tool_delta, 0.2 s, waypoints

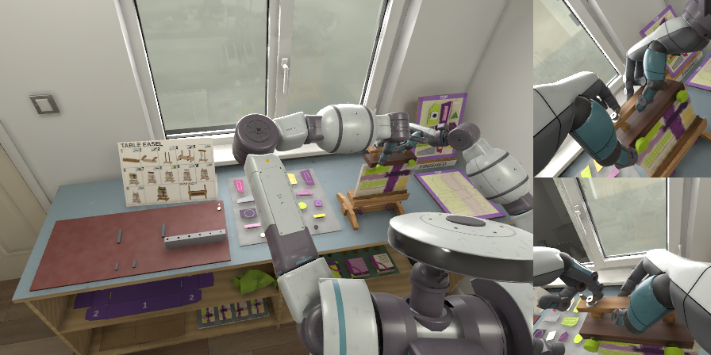R 510 744 1026, -71 70 -1, -9 -8 99, 9, tips 23 38 152, 25 78 154, 9 56 79. L 453 725 973, 3 99 17, -19 17 -97, 51, tips 21 -11 153, 20 -110 154, 9 -54 93. Base. Camera 1112, 1 67 75, 100 -2 0

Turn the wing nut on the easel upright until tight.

R501501501499499499491t502527490i503473489m500499500 L490527495500500499498t500500500i502506500m500500500 B500500500
